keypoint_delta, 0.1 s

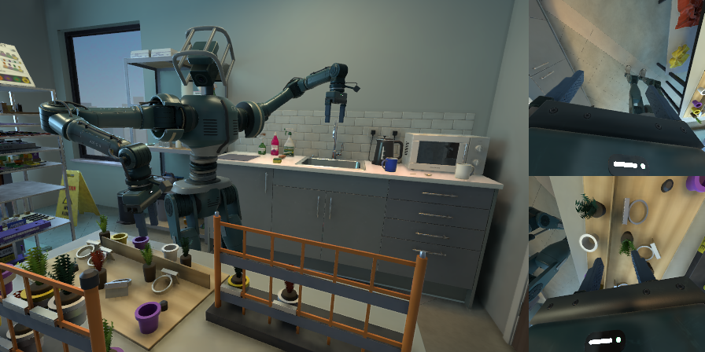R -322 311 694, 5 99 11, -10 11 -99, 50. L 317 -3 1199, 0 100 0, -70 0 -71, 110. Base. Camera 482, 1 22 98, 100 -3 0

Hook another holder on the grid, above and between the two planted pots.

R442512498487489524536500530 L500499500500501500500500500 B500500500
